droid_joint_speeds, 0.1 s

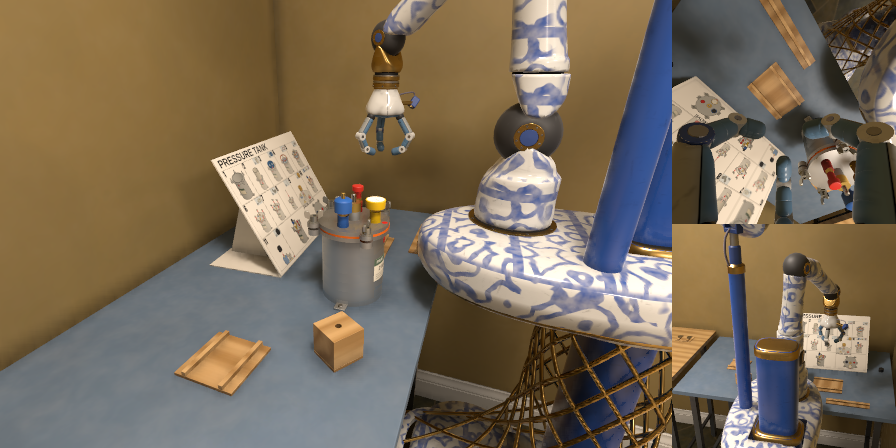R joints 2 1 -22 127 0 52 -135, 352 -132 257, 0 -1 -100, -36 93 -1, 45, tips 0 -30 132, 26 15 132, -27 15 132. Torso joints 582. Base. Camera 155 777 453, 30 -87 -38, -94 -33 0

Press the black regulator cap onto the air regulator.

[-0.01, -0.01, 0.01, 0.01, -0.01, 0.00, 0.02, 0.69, 0.000, 0.000, 0.000, 0.000, 0.000, 0.000, 0.000, 0.000, 0.000, 0.000, -0.009, -0.191, 0.00]
